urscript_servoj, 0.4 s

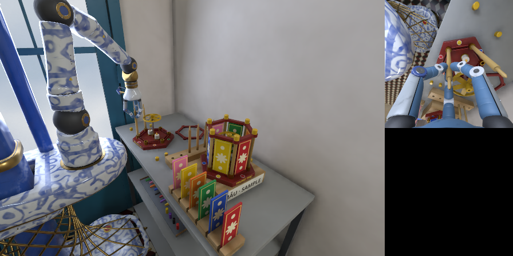R joints -51 1 -23 130 1 49 29, 336 146 157, 0 0 -100, 100 -3 0, 6, tips 0 -11 145, 10 6 146, -9 5 146. Torso joints 478. Base. Camera 55 -745 542, 52 72 -46, 81 -58 2
servoj([-0.8860, 0.0238, -0.4044, 2.2677, 0.0140, 0.8499, 0.5013])
rq_move(245)
set_thumb([0.000, -0.011, 0.145])
set_index([0.010, 0.006, 0.146])
set_middle([-0.009, 0.005, 0.146])
set_torso([0.478])
set_base([0.000, 0.000, 0.0000])

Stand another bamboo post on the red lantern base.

servoj([-0.8828, 0.0406, -0.4028, 2.2870, 0.0233, 0.8152, 0.4928])
rq_move(255)
set_thumb([0.000, -0.009, 0.144])
set_index([0.008, 0.005, 0.144])
set_middle([-0.007, 0.003, 0.144])
